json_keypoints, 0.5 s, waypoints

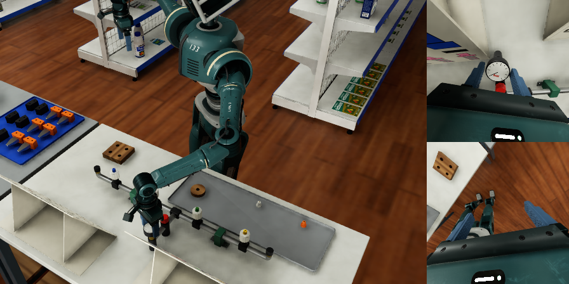R 300 -296 1226, 0 0 -100, 0 -100 0, 110. L 493 513 954, 0 0 -100, 24 -97 0, 55. Base. Camera 721 1441 2127, -34 -68 -65, -90 44 1
{"right": {"points": [300.5, -296.2, 1345.7, 300.0, -231.4, 1225.6, 299.9, -361.4, 1225.9]}, "left": {"points": [493.5, 512.7, 1074.0, 502.7, 476.2, 954.0, 484.3, 549.3, 954.0]}, "base": [0.0, 0.0, 0.000]}

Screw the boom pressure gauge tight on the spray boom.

{"left": {"points": [493.0, 512.1, 1073.6, 527.1, 496.2, 953.6, 458.7, 528.1, 953.6]}, "base": [-0.1, 0.0, 0.000]}
